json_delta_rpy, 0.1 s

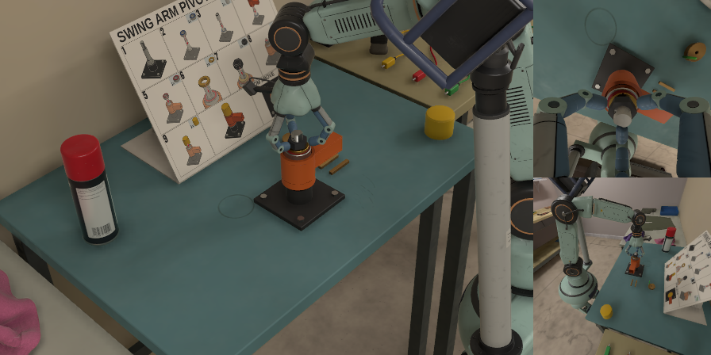R 379 186 151, 0 -1 -100, -5 -100 1, 45, tips 0 -30 132, 26 15 133, -26 15 132. Base. Camera -506 1112 1104, 56 -53 -63, -72 -70 -5

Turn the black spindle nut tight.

{"arm": {"rotation": {"roll": 0.0, "pitch": 0.0, "yaw": 2.9}}}
